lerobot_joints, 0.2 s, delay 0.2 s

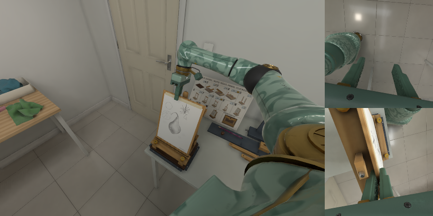R joints 77 60 -71 76 134 -116 35, 479 -405 372, -9 23 -97, -32 91 25, 5. L joints 50 80 -49 118 122 -114 -7, 354 401 368, -1 0 -100, 98 18 -1, 54. Torso joints 472. Base. Head -35 42. Camera 98 -48 767, 61 -43 -67, -57 -82 0
{"right_j1.pos": 76.6, "right_j2.pos": 59.6, "right_j3.pos": -71.2, "right_j4.pos": 75.6, "right_j5.pos": 134.4, "right_j6.pos": -116.3, "right_j7.pos": 34.6, "right_grip.pos": 5, "left_j1.pos": 50.3, "left_j2.pos": 79.7, "left_j3.pos": -49.0, "left_j4.pos": 117.9, "left_j5.pos": 121.7, "left_j6.pos": -114.1, "left_j7.pos": -6.6, "left_grip.pos": 49, "t1.pos": 472.3, "forward.pos": 0.0, "left.pos": 0.0, "turn_left.pos": 0.0, "pan.pos": -35.0, "tilt.pos": 42.0}

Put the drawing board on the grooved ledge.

{"right_j1.pos": 76.2, "right_j2.pos": 59.3, "right_j3.pos": -71.3, "right_j4.pos": 74.9, "right_j5.pos": 134.5, "right_j6.pos": -116.1, "right_j7.pos": 34.2, "right_grip.pos": 0, "left_j1.pos": 50.3, "left_j2.pos": 79.8, "left_j3.pos": -49.0, "left_j4.pos": 117.9, "left_j5.pos": 121.7, "left_j6.pos": -114.0, "left_j7.pos": -6.7, "left_grip.pos": 49, "t1.pos": 472.4, "forward.pos": 0.0, "left.pos": 0.2, "turn_left.pos": 0.0, "pan.pos": -34.9, "tilt.pos": 42.0}
